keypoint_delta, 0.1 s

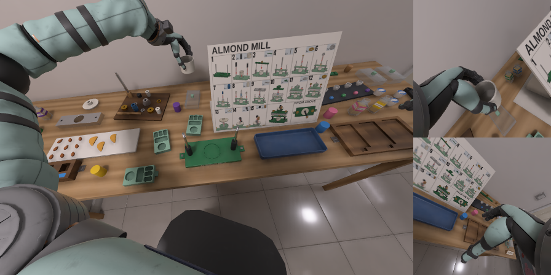R 391 228 164, 0 100 0, 29 0 96, 81, tips 13 -10 103, 18 89 104, 3 90 105. L -89 261 501, 33 94 -7, -28 3 -96, 46, tips 13 -10 105, 20 -69 106, 5 -69 105. Base. Head 17 46. Camera 468, -5 84 54, 100 6 0

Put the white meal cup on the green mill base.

R500500500t500500500 L515499447508499517495500490t500485498i499507499m500508499 B500500500
